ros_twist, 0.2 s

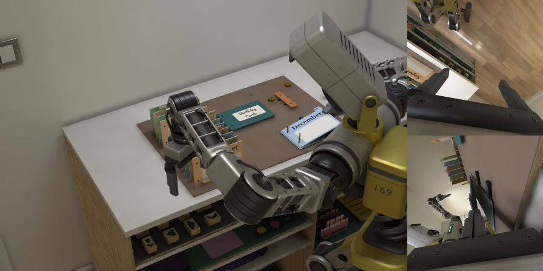R 301 -345 47, 7 98 -18, -8 -18 -98, 1. L 323 360 245, 0 0 -100, 0 100 0, 110. Base. Camera -407 1191 1172, 51 -63 -59, -80 -60 -5

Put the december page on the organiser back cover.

right_twist: {linear: {x: 0.000, y: 0.000, z: 0.000}, angular: {x: 0.00, y: 0.00, z: 0.00}}
right_gripper: {position: 0.017}
left_twist: {linear: {x: 0.000, y: 0.000, z: 0.000}, angular: {x: 0.00, y: 0.00, z: 0.00}}
left_gripper: {position: 0.110}
cmd_vel: {linear: {x: 0.000, y: 0.000}, angular: {z: 0.00}}
